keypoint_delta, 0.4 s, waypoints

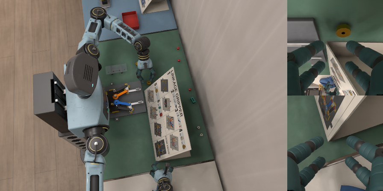R 67 1308 122, -6 81 59, 97 18 -15, 32, tips 19 -24 131, 19 24 131, -19 24 131, -19 -24 131. L -4 1309 619, 10 82 -56, 99 0 17, 31, tips 19 23 132, 19 -24 131, -19 -24 131, -19 24 131. Base. Camera 1371, -1 93 37, 100 2 0

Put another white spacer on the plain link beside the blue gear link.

R526498496530503502502494503t500505499i500493498m500493499r500507499 L500499500505501501496501499t500500500i500500500m500500500r500500500 B500500500
